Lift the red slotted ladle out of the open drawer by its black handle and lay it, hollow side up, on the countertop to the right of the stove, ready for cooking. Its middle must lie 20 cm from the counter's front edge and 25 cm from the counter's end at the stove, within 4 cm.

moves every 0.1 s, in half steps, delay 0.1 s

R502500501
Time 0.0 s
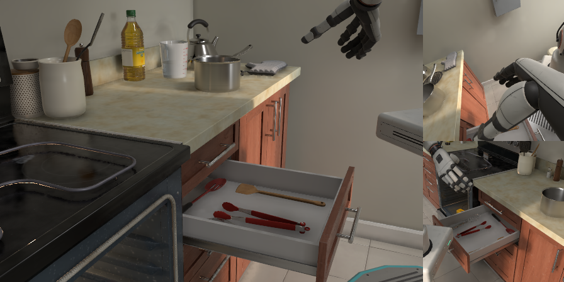C519 R580535565445564553577515562136t521485675i530648677m506649678r482650673l460647646e674453556

R499502502498496499500
R492506502496490495500
R485512503493484492500
R479520500491478488500
R473526499487472486500
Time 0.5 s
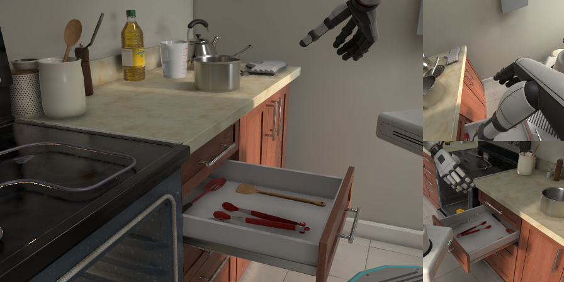C519 R577538565444569546572514568136t521484675i530648677m506649678r482650673l460647646e675453557

R471528498486470485500
R472530496486468485500
R471532495487468486500
R471534495487468486500
R473536494487468486500
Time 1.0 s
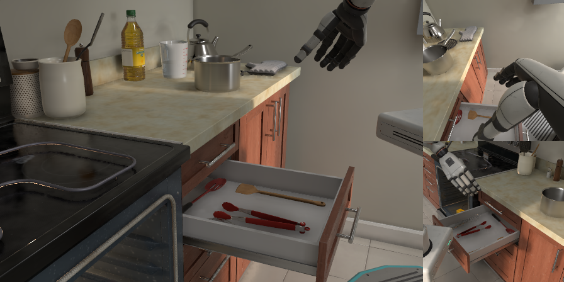C519 R569547562445581521552514584136t521484675i530648677m506649678r482650673l460647646e677453558

R473538494487466486500
R476538493486466488500
R476540493486466488500
R476542493485466489500
R476544493487464490500
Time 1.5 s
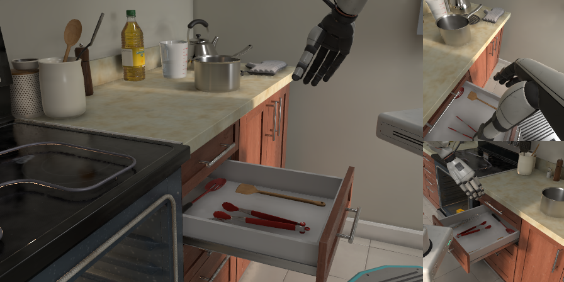C519 R561559558453588494526520594136t521484675i530649677m506649678r482650673l460647646e677453558

R478546494486464492500
R480546495488466493500
R480546495487466495500
R481550494489464496500
R482550495489464499500
